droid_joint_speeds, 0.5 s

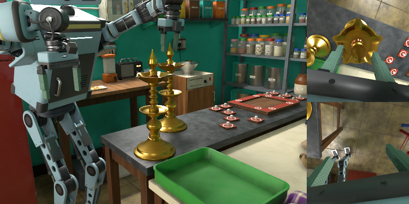R joints -45 115 71 99 101 -92 33, 477 -399 265, 0 0 -100, 0 -100 0, 110. L joints 133 9 -104 53 -63 102 26, 576 100 357, -11 4 -99, 29 96 0, 58. Torso joints 458. Base. Camera 1151 -949 449, -51 82 -26, 85 53 -2

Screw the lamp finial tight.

[0.00, 0.00, 0.00, 0.00, 0.00, 0.00, 0.00, 0.00, 0.11, 0.08, -0.14, 0.14, 0.16, -0.21, 1.89, 0.47, 0.000, 0.000, 0.000, 0.000]
